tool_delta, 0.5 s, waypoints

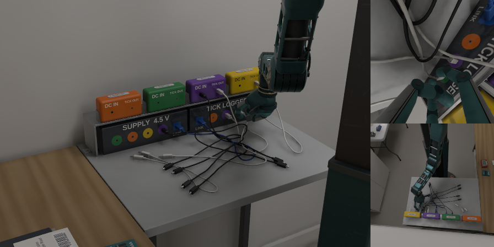R 208 703 1548, -33 74 58, -37 -67 64, 27, tips 0 30 107, 16 9 152, -15 9 153. Base. Camera 1563, 0 43 90, 100 0 0

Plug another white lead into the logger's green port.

R500500500500500500490t500500500i474485484m526485485
